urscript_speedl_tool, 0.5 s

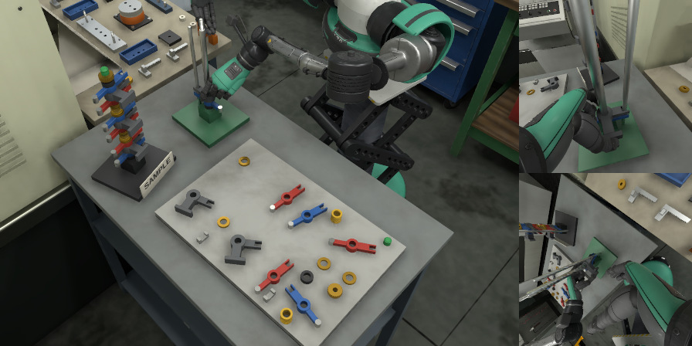R -141 833 1261, 51 17 -84, -42 90 -8, 96, tips 15 -12 123, 21 106 124, 4 106 125, -13 107 122, -28 104 102. L -141 975 1101, -39 87 31, 63 1 78, 44, tips 14 -8 125, 15 -88 126, 7 -45 63, -10 -43 56, -22 -42 51. Base. Camera 1079, -1 77 63, 100 1 0

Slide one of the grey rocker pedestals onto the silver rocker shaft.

speedl(in_tool([0.000, 0.000, 0.000, 0.00, 0.00, 0.00]), a=5) # right
rq_move(0) # right
set_thumb([0.000, 0.000, 0.000]) # right
set_index([0.000, 0.000, 0.000]) # right
set_middle([0.000, 0.000, 0.000]) # right
set_ring([0.000, 0.000, 0.000]) # right
set_little([0.000, 0.000, 0.000]) # right
speedl(in_tool([0.000, 0.000, 0.000, 0.00, 0.00, 0.00]), a=5) # left
rq_move(106) # left
set_thumb([0.000, 0.028, 0.000]) # left
set_index([0.001, -0.033, 0.000]) # left
set_middle([0.000, 0.000, 0.012]) # left
set_ring([0.000, 0.007, 0.008]) # left
set_little([-0.001, 0.002, 0.006]) # left
set_base([0.000, 0.000, 0.000])
